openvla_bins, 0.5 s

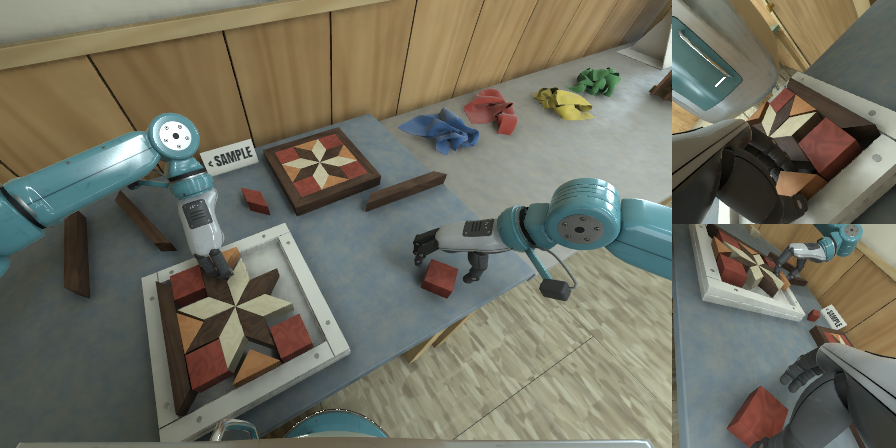R 195 80 521, 0 61 79, -90 -35 27, 71, tips 15 4 124, 21 90 126, 4 90 126. L -216 70 531, 0 61 79, -44 -71 55, 25, tips 15 -25 124, 22 -64 125, 4 -66 125. Base. Camera 518, 0 -61 -80

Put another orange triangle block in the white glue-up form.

129 140 143 128 127 127 150 128 134 128 128 122 128 128 121 128 127 126 129 128 128 128 78 127 140 131 129 120 130 127 122 130 128 128 128
